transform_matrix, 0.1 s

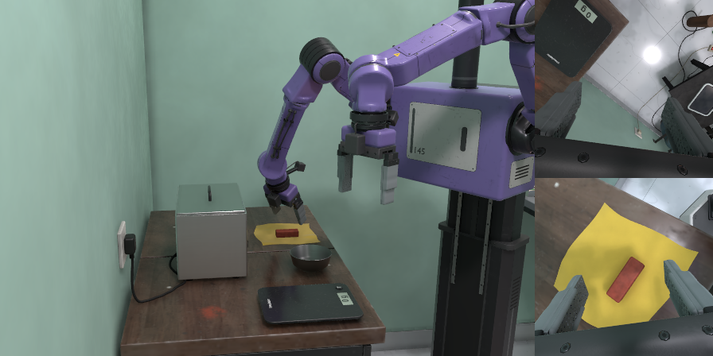R 241 -433 76, -48 -18 -86, -17 98 -11, 89. L 525 101 321, 0 0 -100, 0 100 0, 94. Base. Camera 1327 777 622, -62 -74 -26, -77 64 0
right matrix: -0.859 -0.171 -0.483 0.241 -0.091 0.979 -0.185 -0.433 0.505 -0.115 -0.856 0.076; gripper: 0.089
left matrix: -1.000 0.000 -0.001 0.525 0.000 1.000 0.001 0.101 0.001 0.001 -1.000 0.321; gripper: 0.094
base: 0.000 0.000 0.000

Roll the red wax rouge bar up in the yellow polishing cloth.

right matrix: -0.737 -0.453 -0.502 0.244 -0.308 0.886 -0.347 -0.427 0.602 -0.101 -0.792 0.071; gripper: 0.094
left matrix: -1.000 0.000 -0.001 0.525 0.000 1.000 0.001 0.100 0.001 0.001 -1.000 0.321
